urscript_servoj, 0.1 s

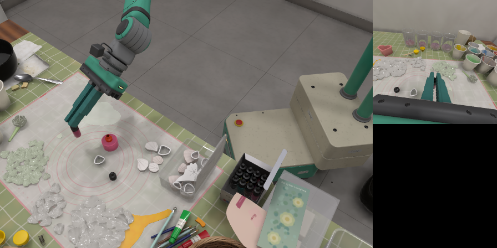R joints 32 71 -104 111 17 -52 -112, 695 326 127, 67 48 -57, 58 -81 0, 7. Camera 466 886 794, -8 -61 -79, -99 12 0
servoj([0.5517, 1.2374, -1.8210, 1.9333, 0.2951, -0.9053, -1.9612])
rq_move(240)

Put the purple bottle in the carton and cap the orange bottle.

servoj([0.5334, 1.2782, -1.7916, 2.0371, 0.3530, -0.9836, -1.9654])
rq_move(255)
